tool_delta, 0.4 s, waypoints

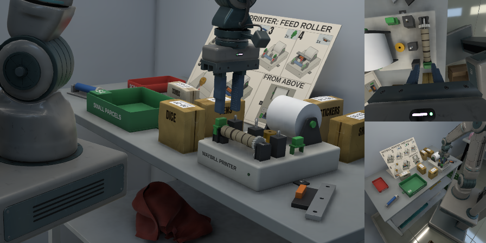R 103 274 1076, 0 100 0, -81 0 -59, 31. Base. Camera 399, 1 28 96, 100 -5 0

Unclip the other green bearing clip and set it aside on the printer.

R491506523500499500500 B500500500
